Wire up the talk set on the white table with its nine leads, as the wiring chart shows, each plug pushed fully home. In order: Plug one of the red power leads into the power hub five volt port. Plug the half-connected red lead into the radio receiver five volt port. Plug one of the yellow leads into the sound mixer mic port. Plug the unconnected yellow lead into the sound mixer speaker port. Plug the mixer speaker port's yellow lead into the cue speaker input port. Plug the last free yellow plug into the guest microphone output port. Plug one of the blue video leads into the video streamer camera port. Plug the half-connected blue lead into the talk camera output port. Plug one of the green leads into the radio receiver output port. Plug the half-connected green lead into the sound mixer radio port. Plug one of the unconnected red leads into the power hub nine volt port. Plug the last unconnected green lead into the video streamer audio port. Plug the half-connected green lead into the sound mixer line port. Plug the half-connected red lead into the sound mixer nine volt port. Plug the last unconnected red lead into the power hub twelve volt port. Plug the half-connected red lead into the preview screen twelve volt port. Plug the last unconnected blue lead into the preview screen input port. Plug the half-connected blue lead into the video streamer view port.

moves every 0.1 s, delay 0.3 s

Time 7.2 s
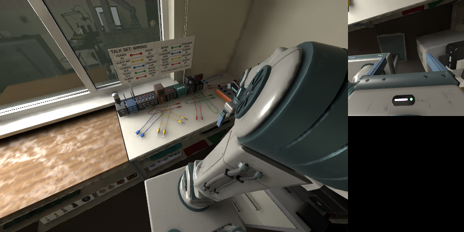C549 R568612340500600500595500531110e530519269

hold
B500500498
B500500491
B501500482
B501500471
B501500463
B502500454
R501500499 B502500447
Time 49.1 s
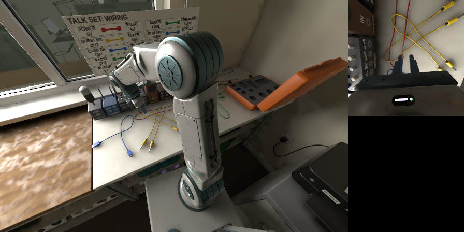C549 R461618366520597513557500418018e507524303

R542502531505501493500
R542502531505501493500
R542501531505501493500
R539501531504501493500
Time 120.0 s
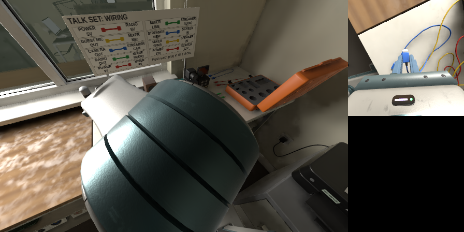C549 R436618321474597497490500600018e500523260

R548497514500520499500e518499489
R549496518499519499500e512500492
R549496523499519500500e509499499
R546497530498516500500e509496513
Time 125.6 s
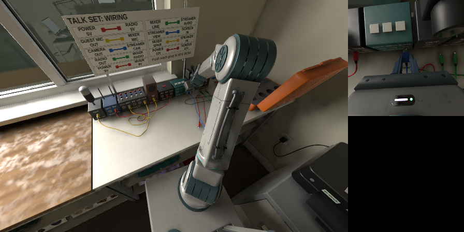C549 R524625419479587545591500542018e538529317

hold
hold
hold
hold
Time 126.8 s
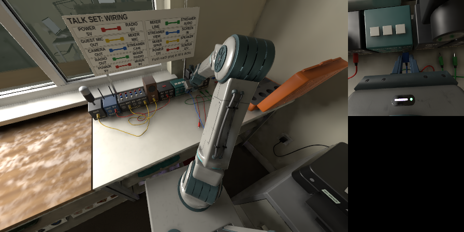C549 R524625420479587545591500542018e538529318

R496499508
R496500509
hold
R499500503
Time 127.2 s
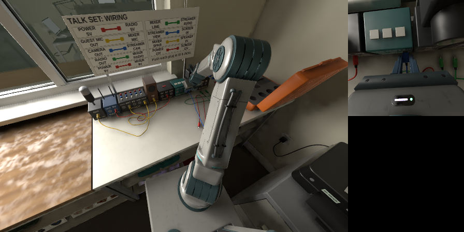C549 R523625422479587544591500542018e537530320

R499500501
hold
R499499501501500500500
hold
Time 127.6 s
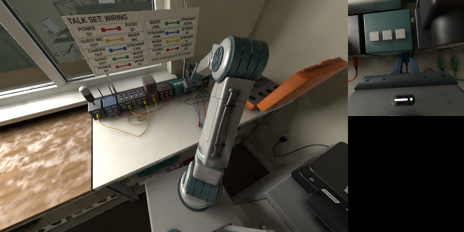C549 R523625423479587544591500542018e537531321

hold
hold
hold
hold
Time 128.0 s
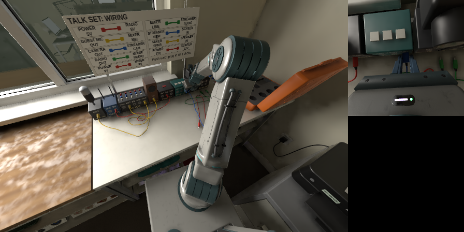C549 R523625423480587545591500541018e537530320

hold
hold
hold
hold
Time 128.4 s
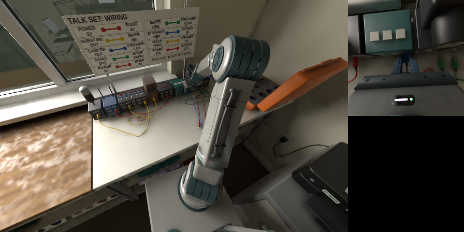C549 R523625423480587545591500541018e537530320

hold
hold
hold
hold
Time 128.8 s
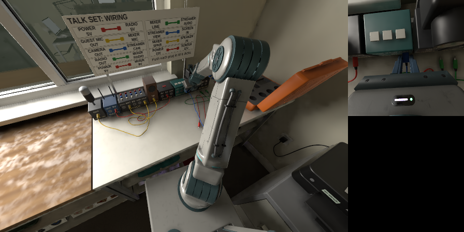C549 R523625423480587545591500541018e537530320

hold
hold
hold
hold
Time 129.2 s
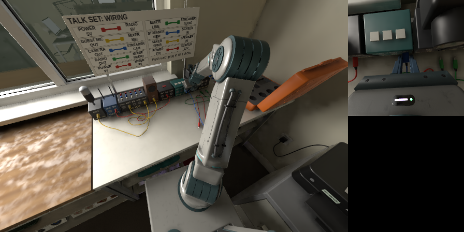C549 R523625423480587545591500541018e537530320

hold
hold
hold
hold
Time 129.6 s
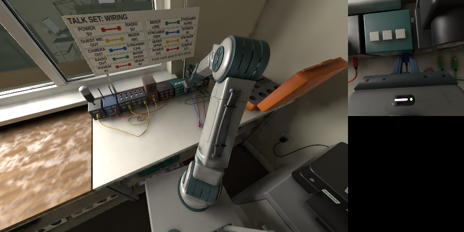C549 R523625423480587545591500541018e537530320

hold
hold
hold
hold
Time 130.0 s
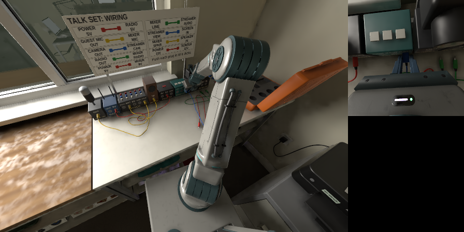C549 R523625423480587545591500541018e537530320

hold
hold
hold
hold
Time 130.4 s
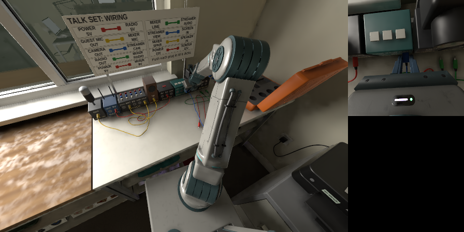C549 R523625423480587545591500541018e537530320

hold
hold
hold
hold
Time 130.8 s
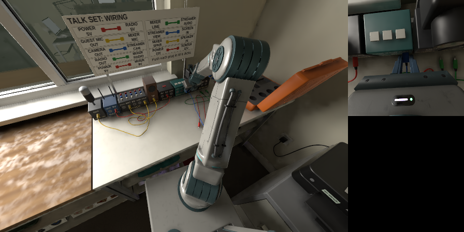C549 R523625423480587545591500541018e537530320

hold
hold
hold
hold
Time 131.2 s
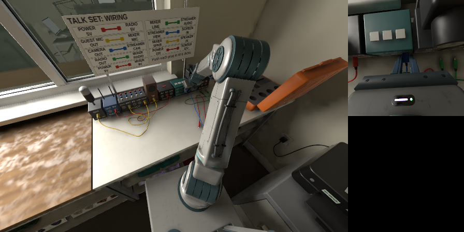C549 R523625423480587545591500541018e537530320

hold
hold
hold
hold
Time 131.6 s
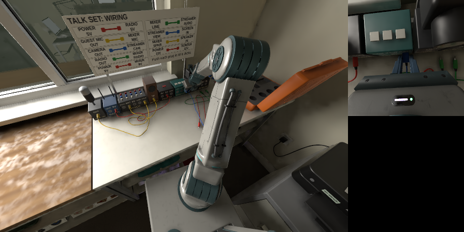C549 R523625423480587545591500541018e537530320

hold
hold
hold
hold
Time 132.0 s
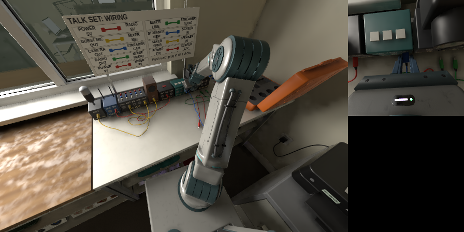C549 R523625423480587545591500541018e537530320

hold
hold
hold
hold
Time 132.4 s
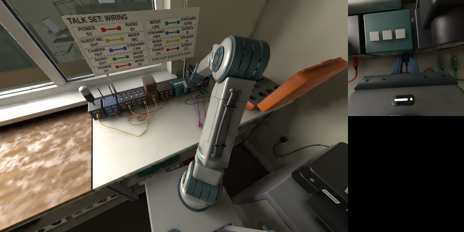C549 R523625423480587545591500541018e537530320

hold
hold
hold
hold
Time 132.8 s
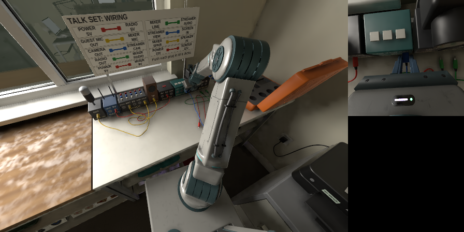C549 R523625423480587545591500541018e537530320

hold
hold
hold
hold
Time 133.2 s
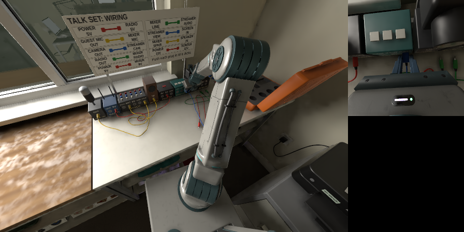C549 R523625423480587545591500541018e537530320

hold
hold
hold
hold
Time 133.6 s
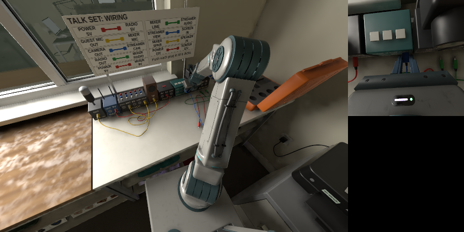C549 R523625423480587545591500541018e537530320

hold
hold
hold
hold
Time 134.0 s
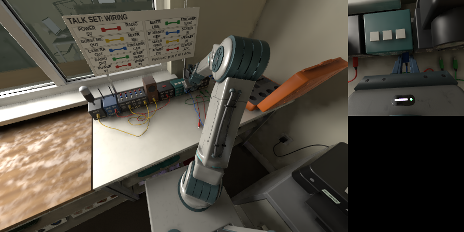C549 R523625423480587545591500541018e537530320

hold
hold
hold
hold
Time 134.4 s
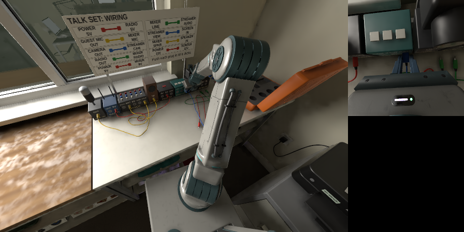C549 R523625423480587545591500541018e537530320

hold
hold
hold
hold
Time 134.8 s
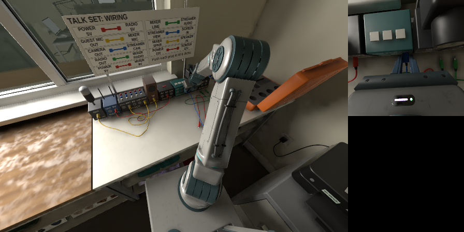C549 R523625423480587545591500541018e537530320

R500500500500500500500
hold
hold
hold
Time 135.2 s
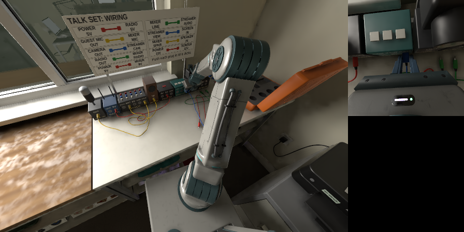C549 R523625423480587545591500541018e537530320

hold
R500500500500500500515
R500500500500500500506
hold
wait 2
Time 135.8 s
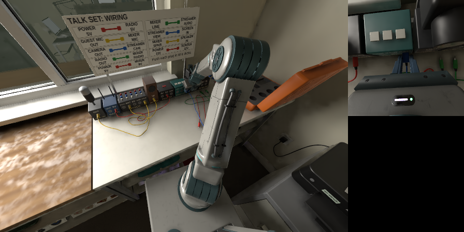C549 R523625423480587545591500541030e537530320

hold
R501495498
R503485493501500500500
R507479482499499499500
R511481467496498498500
R513488456492498497500
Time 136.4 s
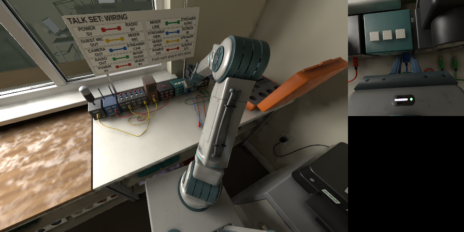C549 R523625422480587545591500541024e537530320

R514495450490497496500
R515500448489497495500
R516502447489497494500
R515502446489496494500
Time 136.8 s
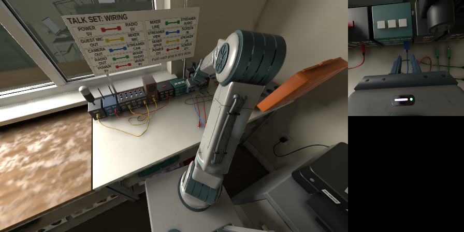C549 R527618411481589541590500543024e535525309

R514502447488496494500
R515502447488497494500
R515502447489497494500
R515502447489497494500
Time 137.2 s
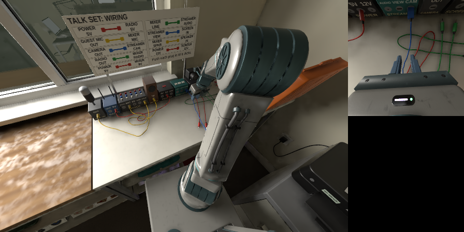C549 R533618389487595526588499548024e531521297

R515502447489496494500
R515502447489496493500
R515502447489497493500
R513502452490497494500
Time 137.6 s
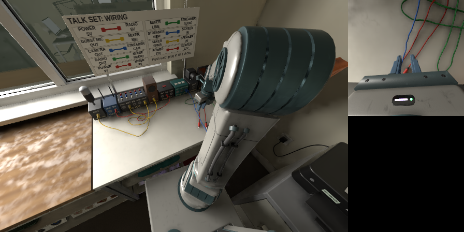C549 R539619368494599511586499551024e527519285

R511502462492497495500
R507501474494498496500
R504500488
R501500497
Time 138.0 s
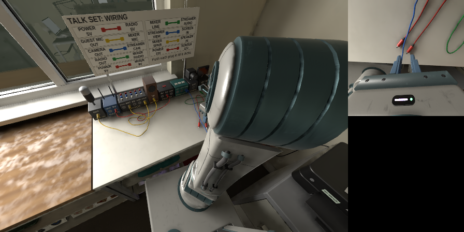C549 R544619347502600497583499556024e522519275

hold
hold
R499504499500505500496
R498509498499510500500
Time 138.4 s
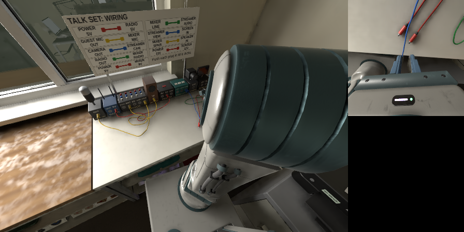C549 R546620340506600492582499557024e520519271

R497515496499514500500
R497518496499516500500
R498520497500514500500
R498520498500509501500
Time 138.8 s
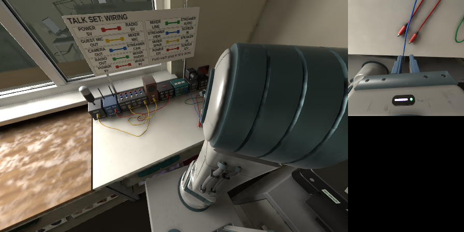C549 R546621340506599492586500551020e521519272

R499521498500504501500
R499520499
R500513500
hold
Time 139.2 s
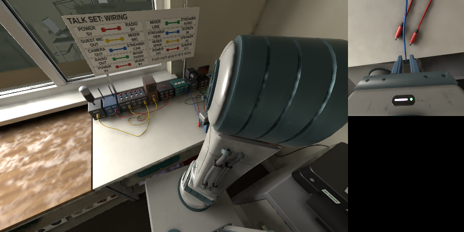C549 R545629339503599490594500535020e523519277

hold
hold
R500500500500500500480
hold
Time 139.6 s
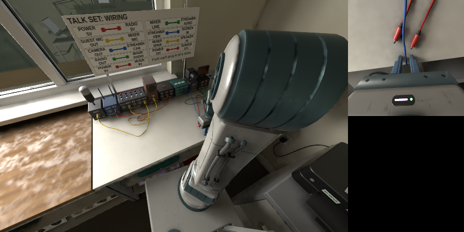C549 R545635338503599490594501534020e525519281

hold
hold
hold
hold
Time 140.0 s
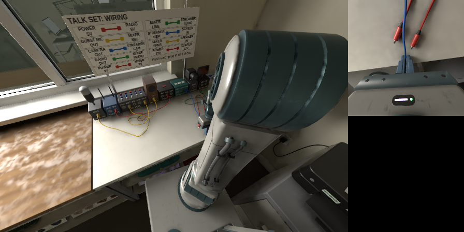C549 R545635338503599490594501534002e525519281

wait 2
R500498500
R498487502
R496474504500499499500
R493462506501497499500
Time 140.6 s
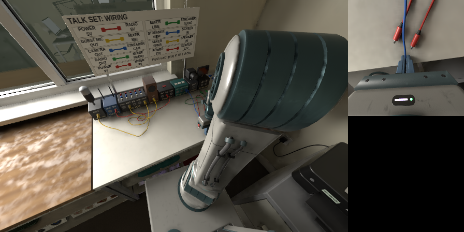C549 R545635338503599490594501534002e525519281

R489456508501497500500e484501476
R483456511502497501500
R479459513502497501500
R477462513502497501500
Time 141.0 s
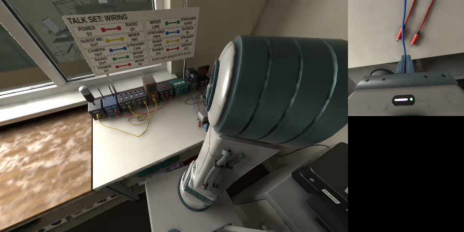C549 R543626340504599491594500535002e522519275

R477463514502497502500
R476464514503497502500
R475464515503496502500
R471469515503496501500
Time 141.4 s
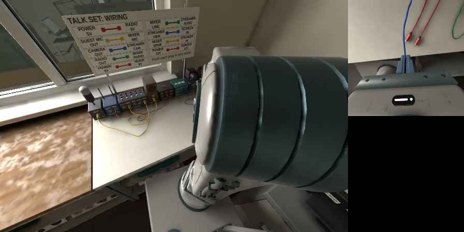C549 R535608344504600494592499539002e517519267

R466478516503496502500
R461498516504496502500
R457516515504495503500
R457531513503495502500
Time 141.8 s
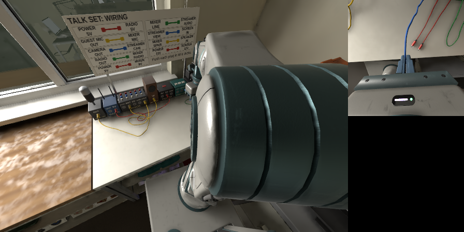C549 R525594350502600498590499544002e516520265

R460538511503496502500
R463540509503497502500
R466538507502497502500
R470534506502497501500
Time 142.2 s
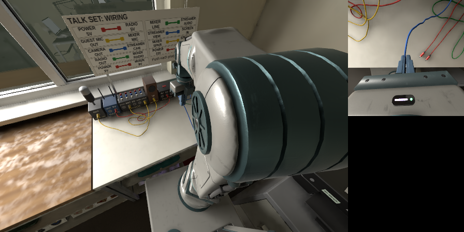C549 R508598356499600502587500550002e518519270

R474530504501498501500
R476528503501499501500
R476528503500499501500
R476529503500498500500
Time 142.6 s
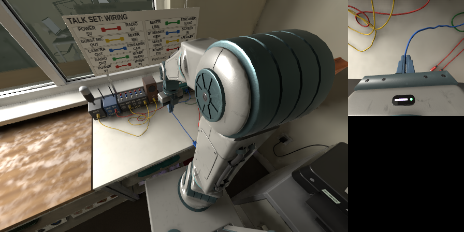C549 R494614359497600505584500554002e520519280

R476529503
R478526502e503507532
R482521501500499501500
R490512501
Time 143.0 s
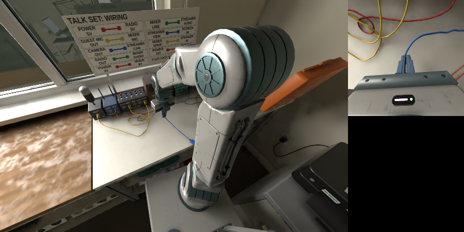C549 R484625361497600505583500555002e522520293

hold
hold
R501500500
hold
